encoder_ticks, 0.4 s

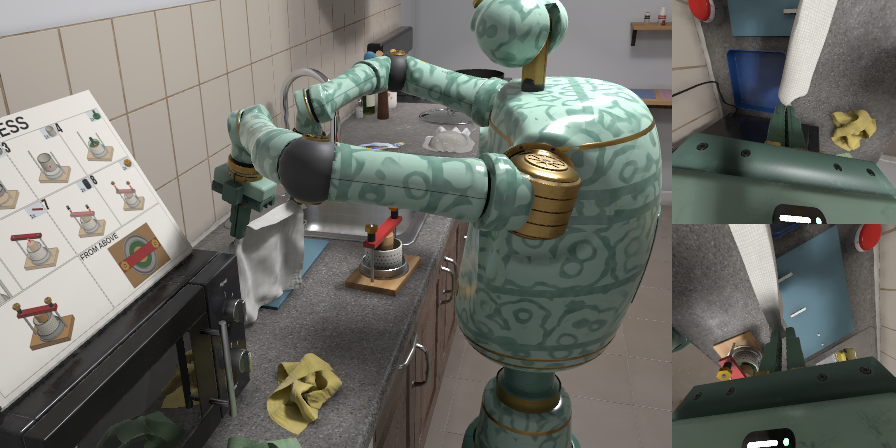R joints 108 31 -101 102 118 -100 30, 495 -138 235, 23 -7 -97, 92 -31 24, 8. L joints 104 18 -99 80 118 -91 -19, 560 61 238, 24 -7 -97, -92 29 -25, 2. Torso joints 430. Base. Camera 128 1126 726, 20 -90 -39, -98 -21 -4
3276,2405,895,3207,3391,910,2388,8,3236,2256,925,2956,3387,1011,1836,2,430,0,0,2048

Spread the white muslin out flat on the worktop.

3267,2407,878,3318,3342,919,2493,5,3231,2330,905,3118,3323,1052,1916,0,428,0,0,2048
